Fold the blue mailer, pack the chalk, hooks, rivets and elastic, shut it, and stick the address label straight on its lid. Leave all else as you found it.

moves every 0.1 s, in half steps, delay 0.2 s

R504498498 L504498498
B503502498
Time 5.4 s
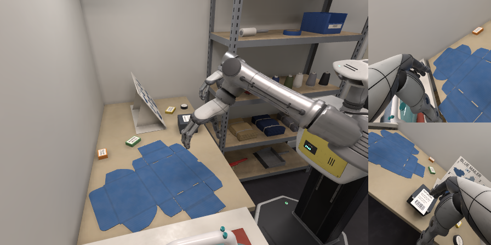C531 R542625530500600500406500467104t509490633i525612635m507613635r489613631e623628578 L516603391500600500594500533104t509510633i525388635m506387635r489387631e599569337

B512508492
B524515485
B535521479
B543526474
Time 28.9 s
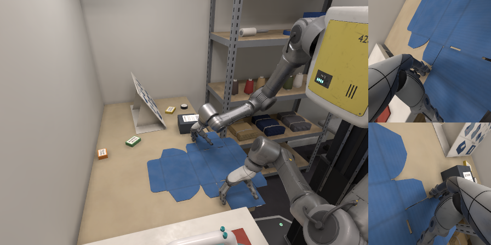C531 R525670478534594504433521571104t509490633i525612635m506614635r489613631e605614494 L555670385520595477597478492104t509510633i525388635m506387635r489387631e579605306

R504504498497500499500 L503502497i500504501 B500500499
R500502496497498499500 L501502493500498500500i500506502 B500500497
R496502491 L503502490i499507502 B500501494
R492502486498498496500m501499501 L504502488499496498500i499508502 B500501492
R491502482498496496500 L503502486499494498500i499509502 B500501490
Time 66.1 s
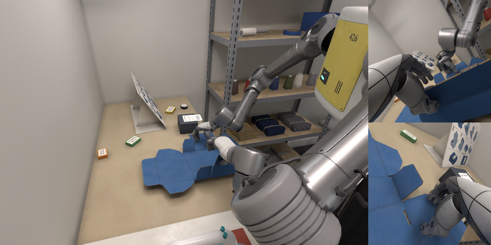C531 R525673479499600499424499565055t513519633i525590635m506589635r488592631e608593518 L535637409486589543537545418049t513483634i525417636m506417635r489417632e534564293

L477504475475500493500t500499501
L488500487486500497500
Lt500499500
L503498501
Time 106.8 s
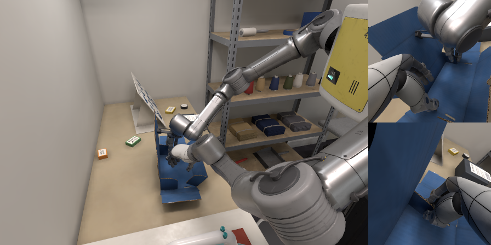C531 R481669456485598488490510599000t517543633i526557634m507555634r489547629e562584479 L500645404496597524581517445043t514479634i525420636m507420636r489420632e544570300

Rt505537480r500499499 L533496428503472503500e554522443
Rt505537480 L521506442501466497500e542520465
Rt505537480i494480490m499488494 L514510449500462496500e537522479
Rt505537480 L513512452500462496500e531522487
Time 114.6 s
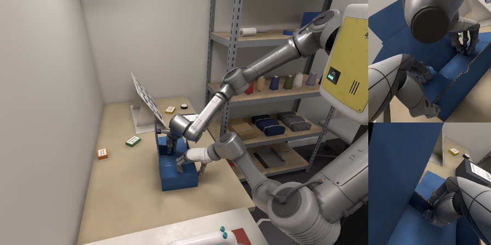C531 R481669456485598488489510599000t518544633i523558635m502555634r489547628e562584479 L506656410479597512596523481061t512491634i525413635m506414635r488417631e561597314

L500506500499502492500
L496502502496504480500
L492498501492508469500
L492496501489510463500
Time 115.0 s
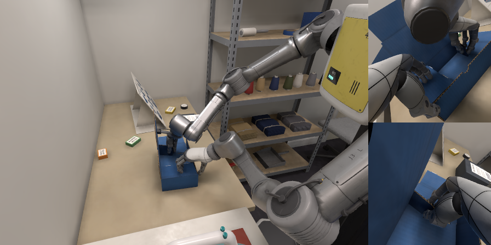C531 R481669456485598488489510599000t518544633i523558635m503555635r489547629e562584479 L507656410480597511596522481061t512491634i525413635m506414635r488417631e560596314

L494494500488514466500
L497496499489522474500t500499500i500495500m500493500r500488500e458452502
Rt507536481 L498498496492528481500t500499500i500497500m500494501r500493501
L498500494494532490500t500502500i500496500m500491501r500492500
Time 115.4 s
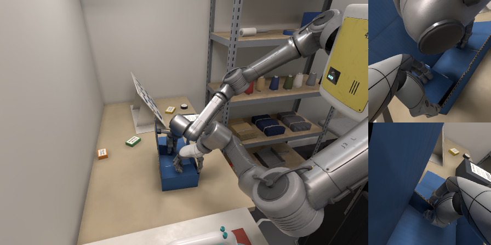C531 R481669456485598488489510599000t518544633i523558635m504555635r489547629e562584479 L506654410505600503596496471059t512489634i525413635m506415635r488418631e552588316

L497502493493534494500m500492501r500491500
Rt506535481m502485492 L497504493494536496500i500498500m501492501r500491499
Rt506535481 L497506493497536497500m501492501r500498500
Rt506535481 L497506493501534502500m501493502r500502500e485472489
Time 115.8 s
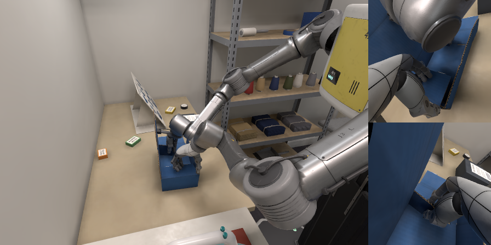C531 R481669456485598488489510599000t518544633i523558635m504555635r489547629e562584479 L505654409511599495585488450066t512491634i525408635m506409634r488406631e546580315

Rt506535481 L497508493507532506500
Rt506535481m501486492 L493510492510532509500
Rt505535481 L492512490513530510500r500501500
Rt505535481 L492510490515530511500m499499500
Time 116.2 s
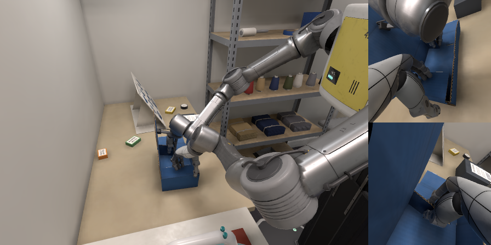C531 R481669456485598488489510599000t518544633i523557635m504555635r489547629e562584479 L504655407506600494570492429069t512491634i525408635m507404636r488406631e543575312

Rt505535481i497476487m500487493 L491510493518530512500
Rt505535481 L491512493518528512500m499501500
Rt505535481m498489494 L492512490516528513500m500502500
Rt505535481m496490495 L491512493516528513500
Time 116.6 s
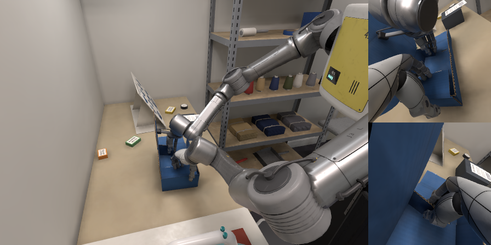C531 R481669456485598488489510599000t517544633i524557635m509556635r489547629e562584479 L501657407496600506552507415070t512491634i525407635m506404635r488407631e545576307

Rt505535481m497489494 L491512493516528513500m500502500
Rt505535481m498487493 L490512491516528513500m500502501
Rt505535481 L493510492515526511500
Rt505535481m500485491 L496506495509514505500
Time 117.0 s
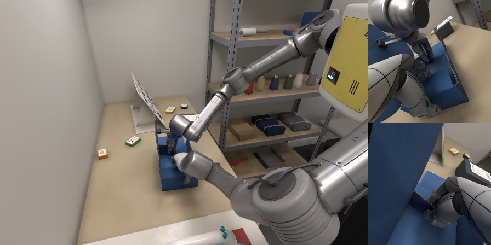C531 R481669456485598488490510599000t518544633i524557635m506556635r489547629e562584479 L499660406489597520531522408068t512491634i525407635m507406635r488407631e546576304

Rt505535481m503482489
Rt504535481m501484490
Rt504535481m499488493
Rt504535481m499488494 L497500499500500500500t500497500i500503500m500501499r500503500
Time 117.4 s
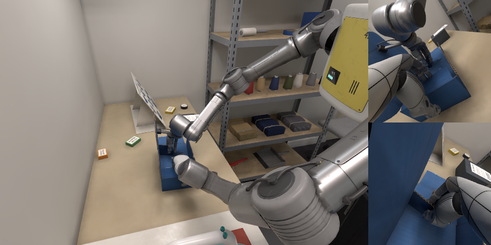C531 R481669456485598488490510599000t518544633i524557635m506555635r489547629e562584479 L498661406487596526522528407068t512491634i525407635m507406636r488407631e546576304

Rt504535481m499487493 L488502503t501495500i500505500r500505500
Rt504535482m500486492 L481504506502500499500t501495500i500501500m500501499r500505500
Rt504535482m501485492 L487504505498500501500t501495500r500505500
Rt504535481m501485491 L498506505493500499500t501496500r500505500
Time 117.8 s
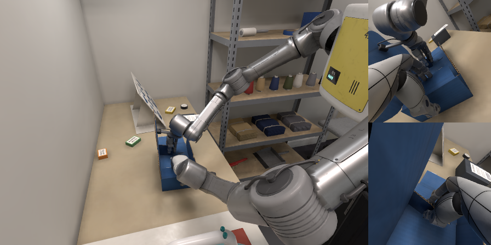C531 R481669456485598488490510599000t518544633i524557635m504556635r489547629e562584479 L497661406487596526522529407065t512489634i525409635m507407635r489410631e545575305

Rt504535481m499489494 L502508504488500498500t501496500r500505500
Rt504535482m500487493 L500510500484498498500t501496500r500505500
Rt503535482m499488494 L502512499484498498500t500494500i500505500m500502500r500498500
Rt503535481m497490495 L501510497486498497500t500495500
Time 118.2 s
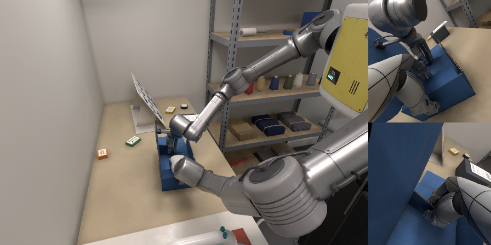C531 R481669456485598488490510599000t518544633i524557635m507556635r489547629e562584479 L495662406488597521522524405059t513483634i525409635m507407635r489416631e543573308

Rt504535481 L503510497486498497500t500495500i500505500m500503500r500499500
Rt503535482m499488493 L503510497488500498500t500496499i499506500m500503500
Rt503534482m499487493 L503508497490500497500t500496499i499506500m500503500
Rt503534482m498488494 L502506495491500499500t500496500i500506500m500503500r500501500
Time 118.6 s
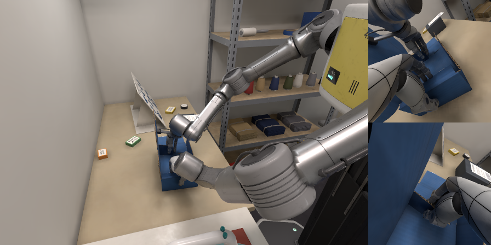C531 R481669456485598488490510599000t518544633i524557635m507556635r489547629e562584479 L495665405489599511524513404051t514478634i525411635m507410635r489414631e539569312

Rt503535482m497490495 L502506495493500499500t499497500
Rt503535482m498488494 L502506495493498499500t500497500i500505500m500503500
Rt503534482m499487493 L502506495t500498500i500506500m500503500r500501500
Rt503534482m499486492 L502504495496500500500t500498500
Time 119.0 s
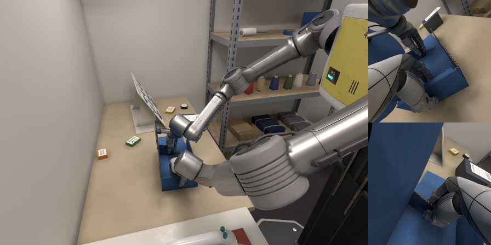C531 R481669456485598488490510599000t518544633i524557635m506556635r489547629e562584479 L495666404490599505524508403044t515474633i525414635m507413635r489415631e537566314

Rt503534482m499487493 L500504494496500500500t500497500i500506500m500503500
Rt503535482m497491496 L499502492496500500500t500497500i499506499r500501500
Rt503535482 L500500494496500500500t500497500i499506499m500503500
Rt503534482m497490495 L499500498t500498499i499506499m500503500
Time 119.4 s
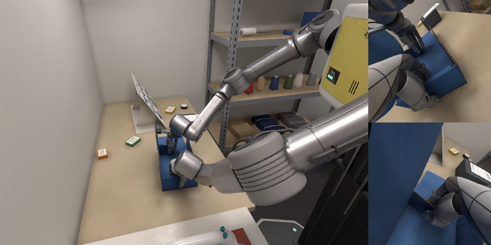C531 R481669456485598488490510599000t517543633i524557634m510556635r489547629e562584479 L495667403491600502524504403038t515471633i525417636m507416635r489416631e537565315

Rt503534482m497489494 Lt500498500m500503500r500501500
Rt503534482m498488494 Lt499498500i500505500
R502498499500500500500t503534482m499487493 L502498499t499499500m500502500
Rt503534482 Lt500498500i500505500m500502500r500501500
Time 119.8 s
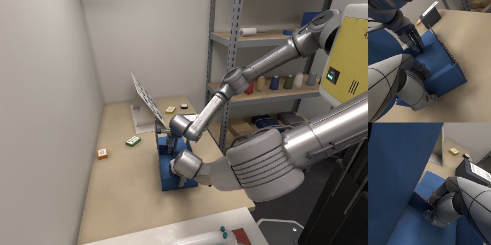C531 R481669456485598488490510599000t518544633i524557635m506556635r489547629e562584479 L495667403491600501524503403033t516468633i525420635m507419635r489417631e536564316

Rt503534482m497490495 Lt500496499i500505499m500503500
Rt503535482 Lt500493498r500501500
Rt503534482 Lt500492498i499505499m500503499r500501500
Rt503534482m497488493 Lt500491498i499505499r500502500
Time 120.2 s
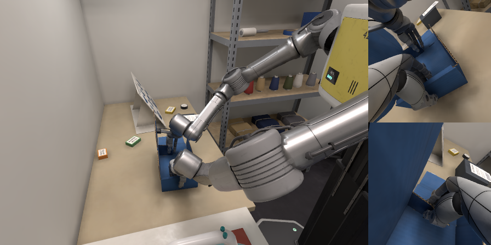C531 R481668456485598488490510599000t517544633i524557634m509556635r489547629e562584480 L495667403491600500524503403030t515469634i525423635m507421635r489418631e536564316

Rt503534482m498487493 L504500500t500490497i499506499
Rt503534482m499486492 L505502496496500500500t501489497m500502500r500502500
Rt503534482 L506502493493500499500t501488497i500506499m500503500r500502500
Rt503534482m497490495 L507498497500500500500t500490498i500507499r500502500
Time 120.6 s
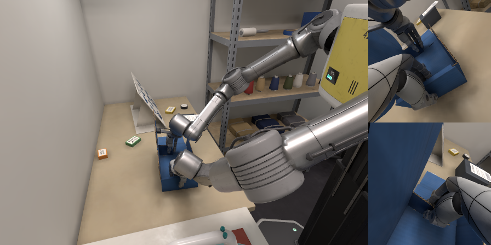C531 R481668456485598488490510599000t517544633i524557634m508556635r489547629e562584480 L495668402491600500524502403026t516466633i524425635m507423634r489420631e536564316

Rt503535482 L509494501507500501500t500491497i499508498m500503499r500502500
Rt503534482m497489494 L510492503509500501500t500489497i499509498m500504499r500502500
Rt503534482m497488493 L507492501512502502500t500488496r500503500
Rt503534482m498487493 L504494498516502502500t500487496i500508498m500503500
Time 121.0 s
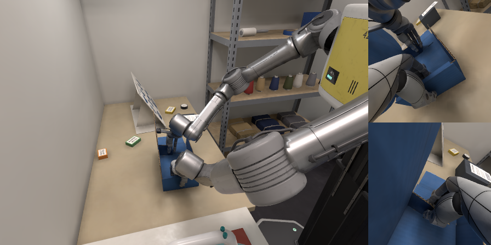C531 R481668456485598488490510599000t518544633i524557635m508557635r489547629e562584480 L497667402491600501525503403018t517461632i524428635m507426634r489423631e536564314

Rt503534482m499486492 L503496497521502504500t500486495i499508498m500503499r500503499
Rt503534482 L503498497524502505500t500486495i499508498r500503499
Rt503534482m497489494 L502500495525502503500t499486495i499509498m500503499
Rt503534482m499486492 L502500495525502503500t499486495i499509497m500503499
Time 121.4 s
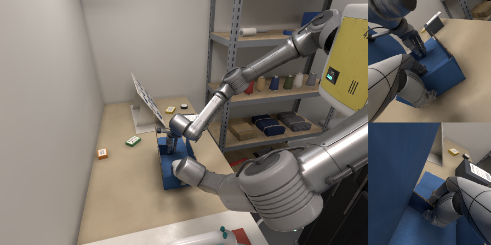C531 R481668456484598488490510599000t518544633i524557635m507556635r489547629e562584480 L497666402489598514523516404011t517458631i524432634m507430634r489426631e541570308

Rt503534482m500485491 L503500497524502505500t499486495i499510497m500504499r500501500
Rt503534482m499486492 L502502495524502505500t499485494i499512496m500505499
Rt503534482 L502500495521502504500t499484494i499513496m500506499r500502500
Rt503534482m498489494 L501500497514500503500t498484493i499514495r500503500
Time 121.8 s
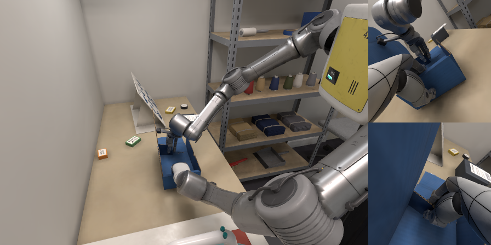C531 R481668456484598488490510599000t517544633i524557635m506556635r489547629e562584480 L497666401487594532520534408009t518456631i524432635m507430634r489428630e549579303

Rt503534482m496491496 Lt498483493i498515495m499508497
Rt503534482m497490495 L503498501t498482492i498516494r500504499
Rt503534482m499487492 L503498501500500500500t498481492i498516494m499509496r500505499
Rt503534482 L503498501t498480491i498516494
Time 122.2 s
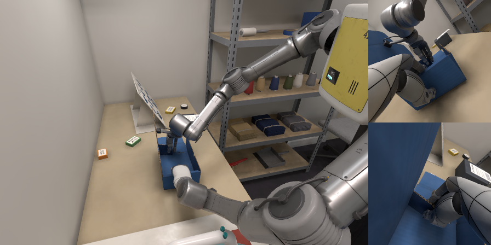C531 R481668456485598488490510599000t518544633i524557635m507556635r489547629e562584480 L497667401485591539520541411007t518455631i525432635m507430635r489428631e552583302

Rt503534482m497490495 L503498503497500499500t498479491i498517494
Rt503534482 L501498508488498498500t498478490m500509496r500505498
Rt503534482 L500500511479498496500t498477489i497517493
Rt503534482m497488494 L501500513474498495500t498476488i497517493
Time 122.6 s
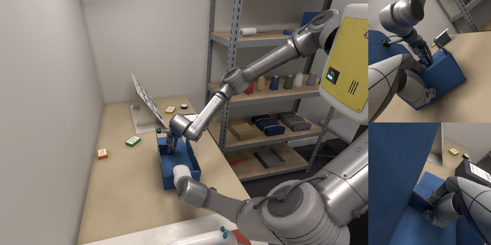C531 R481668456485598488490510599000t518544633i524557635m509556635r489547629e562584480 L497667401486592536520539410007t518455631i525433635m506431634r489429631e552583302

Rt503534483 L501502513474498495500t498475488i498517493
Rt503534483m498487493 L500504511474498495500t499473487i498517493
Rt503534482m499486492 L499506509472496496500t499472486i498517493r500502500
Rt503534482 L500510506472496496500t499469484i497518493m500509497
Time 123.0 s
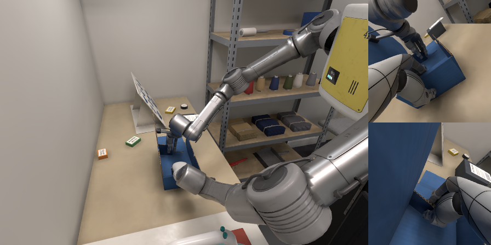C531 R481668456484598489490510599000t517544633i524558635m506556635r489547629e562584480 L497668402489598518522521405007t518456632i525435634m507433633r489431630e545576306

Rt503534482m499487493 L500514506474498495500t499469484i498518493r500502500
Rt503534482m497490495 L500518506472498496500t499469484
Rt503534482 L500522506470498495500t504467482i498519492m499507498r500503500
Rt503534482m497489494 L502526504470496495500t504466482i497518493
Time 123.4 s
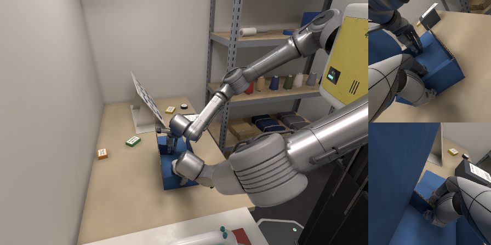C531 R481668456484598489490510599000t517543633i524558635m509556635r489547629e562584479 L497668403491600502524504403006t517457632i524436634m507434632r489432630e537566315

Rt502534482m499487492 L501526502474498495500t504465482r500503500
Rt502534483m500486492 L501524497483498496500t504464482i498516494r500503499
Rt502534483m500486492 Lt505464481r500503499
Rt502534482m501485491 L501524493t505463481
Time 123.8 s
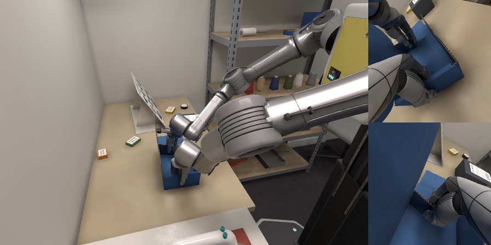C531 R481668456484598488490510599000t517544633i524558635m505555635r489547629e562584479 L497669404494598482526484405006t517460633i524439633m506437632r489435630e531554330

Rt502534482m502484490 Lt505463481
Rt501523490i498483492m501489494 Lt505463481
R502498499t500506498i499496498m500498499 Lt505464481r500502500
R502492499t500499500i499500500m498500500 Lt505463481
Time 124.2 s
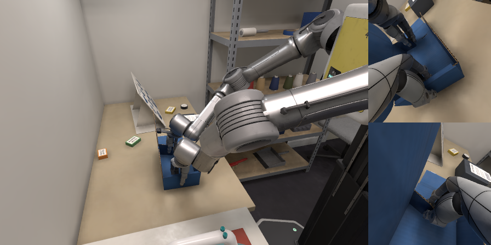C531 R481668456484598488490510599000t517543633i524558635m505555634r489547629e562584479 L497669404495598481526483405005t517460633i525440632m506438631r489436630e530553333

R501490497i498500500m499501500r500501500 Lt505463481
R501490497i499500500r500502500 Lt505463481r500503499
R500494500t500500499i499500499m499501499r500502500 Lt505463481
Rt500497499i499503499m499503499r500504500 Lt505463481
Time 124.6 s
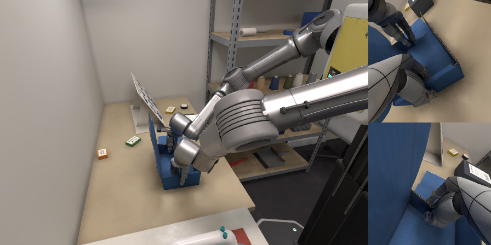C531 R481667456485598488490510599001t517541634i525560636m504556635r489547629e562584480 L497669404495598481526483405005t517460633i525440632m506438631r489437630e530553333

Rt499493500i500508499m500510500r500512501 Lt505463481
R501492502t498490501i501512500m501511501r500518502 Lt505463481
R504470505t498489501i501512501m501511501r500520503 Lt505463481
R507450508t498489501i501511501m502511501r500518502 L502522488498502501500t505463481
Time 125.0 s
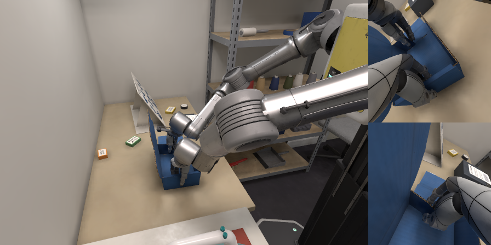C531 R481666456485598488490510599013t516536633i524566634m503564635r489557629e562583480 L497669404495598481526483405005t517460633i525440632m506438631r489437630e530553333

R510444509t498489500i500510500m502512500r500510500 L496516476498504501500t505463481
R513450510501496497500t498489500i500510500m502512500r500512500e499476535 L492512460498506501500t504464481
R523464519503484492500t498489500i500510500m501512500r500513500e502474542 L488508449497506499500t504465482
R533478523506474489500t498490500i500509500m500510500r500513500e511478547 L491504452497504499500t504465482
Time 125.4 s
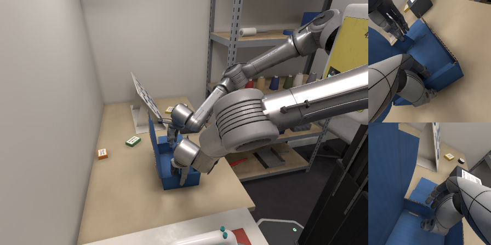C531 R483656458485598488489510599042t514522634i525581635m506579635r489577631e563581487 L496669402494598481524483404004t517458633i525439633m506437632r489436630e530552332

R539484527507472486500 L496504469498502501500t504465482
R540484529507470486500i500502500m500503500 Lt504466481
R539484527507470486500 Lt504466481
R537484528507470486500 L504504494t504465482i496519493m500508498
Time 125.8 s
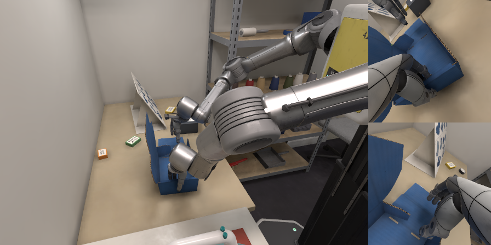C531 R490651464495599491471507596064t512511634i525591635m506590635r489591631e566576498 L494668396494598481521483404004t517457633i525438633m506436632r489436630e529550328

R537484528507470486500 Lt504465482
R537484528507470486500 Lt504465481i497519492
R538486525505472487500e513468536 Lt504465481
R532486521506476489500 Lt504465481
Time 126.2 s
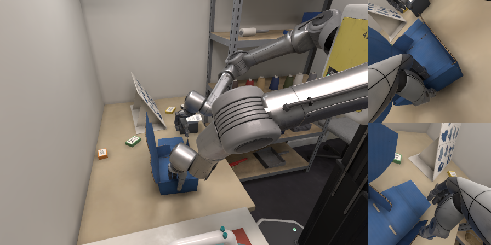C531 R499648471506600497450506587065t512510634i525591635m506591635r489592631e570571508 L494668396494598481521482404004t517457633i522438634m506437633r489436630e529549328

R518492512504486494500 Lt504465481r500503499
Lt504465481
R501500497499500498500 Lt504465481
R501498497 Lt504465481
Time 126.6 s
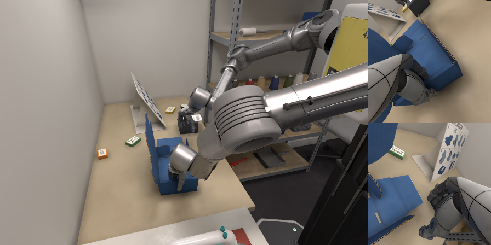C531 R504646475512599502439506579065t512510634i525591635m506591635r489592631e573565515 L494668396493598481521482404004t517458633i521438634m506437633r489436630e529549329

Lt504465481i501519491
Lt502476489i501514494m500505498r500502500
L504500494t500494498i499503499m500501500r500501500
L504494494t500501500i497500500m500499500r500499500
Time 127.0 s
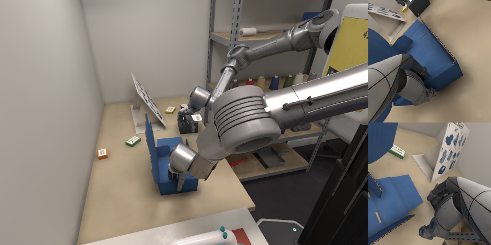C531 R504646475513599501439507579065t512510634i525591635m506591635r489592631e573565515 L494668396493598481521482404004t517458633i525438634m506437633r489436630e529549329

L502490495i499499500
L503478497t500500499i499499500m500499500r500498500
L503454497i499499500m500499500
L505434496502500499500t500502499i498497500m500496500r500496500
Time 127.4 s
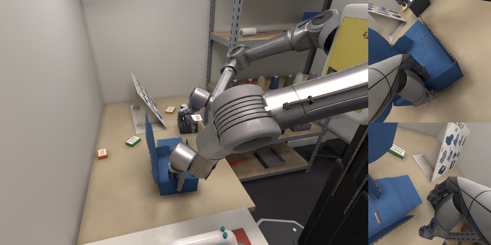C531 R504646475513599501439507579065t512510634i525591635m506591635r489592631e573565515 L494667395493598480521482404008t517461634i522436634m506436633r489435630e529548328

L510430492508498499500t498509501i500491501m500492501r500493500
L515444485514496498500t498510501i502490501m500492501
L523476478525496498500i501494501m500496501r500497501
L524498475530494499500i502499500
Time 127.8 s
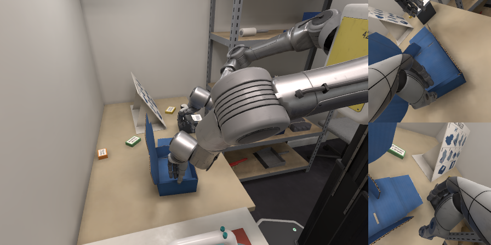C531 R504646475513599501439507579065t512510634i525591635m506591635r489592631e573565515 L495653395493599484522486403021t516466633i521430635m506429634r489429631e527539321

L516504481519496499500i502502500m500501501
hold
L503502501
hold
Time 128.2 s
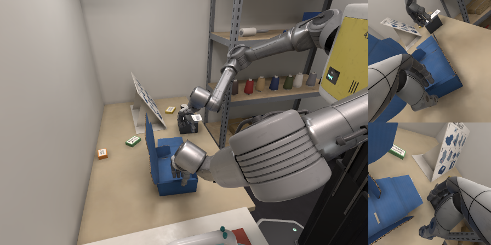C531 R504646474513599502439507579065t512510634i525591635m506591635r489592631e573565515 L498652391494600499525501403027t515471634i524427635m506427635r489428631e533548304

hold
hold
L504498494
L504498494
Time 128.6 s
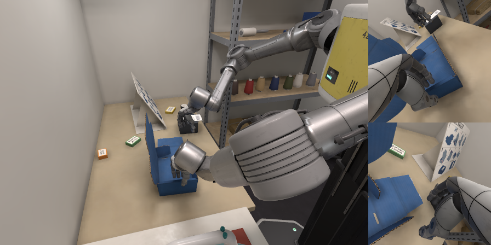C531 R504646475513599501439507579065t512510634i525591635m506591635r489592631e573565515 L498652392495600499525501403027t515471634i524428635m506428635r489428631e533548304

hold
hold
L498504494500502500500
L492510490500504500500
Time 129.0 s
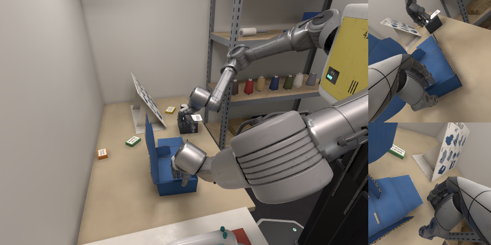C531 R504646475513599501439507579065t512510634i525591635m506591635r489592631e573565515 L498652391495600499525501403027t515471634i524428635m506428635r489428631e534548303

L494514492
L500518496
L504522498
L503526497i501497501
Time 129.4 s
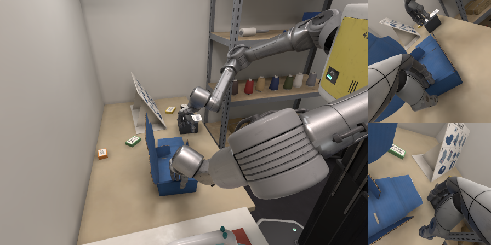C531 R504646475513599501439507579065t512510634i525591635m506591635r489592631e573565515 L497654390495600500523501403026t515471634i524430635m506428635r489428631e533548304

L504526494i501495502
Li501493503
Li501491503m500496502
Li501489503m500494503
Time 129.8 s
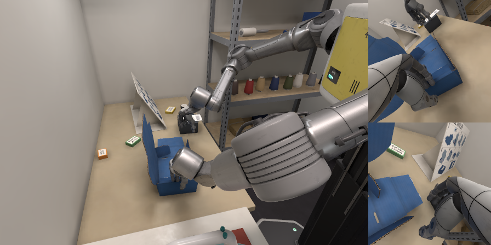C531 R505646475513599501439507579065t512510634i525591635m506591635r489592631e573565515 L497655390494600501523502403022t515471634i524434633m506431633r489428631e534550305

Li502488503
L504518498497500499500t500502500i502485503m500491503r500497500
L502504499503500503500t499505501i502479503m500486504r500494500
L500490500510500509500t499508500i501473502m500481503r500491500
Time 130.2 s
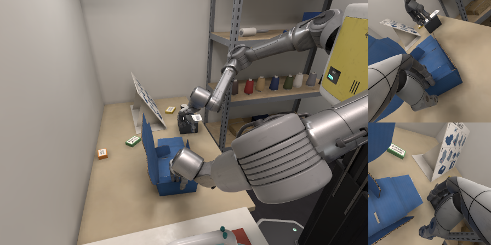C531 R505646475513599501439507579065t512510634i525591635m506591635r489592631e573565515 L497655390494600501523503403022t515471634i524434634m506431634r489428631e534550304

L498488501522502511500t498510500i500478499m500487500r500490500
L504498498531502507500t499509500i499495499m500495499r500492500
L505506502535502505500i499506500m500500499
L502510510533502506500i499509500m500502499
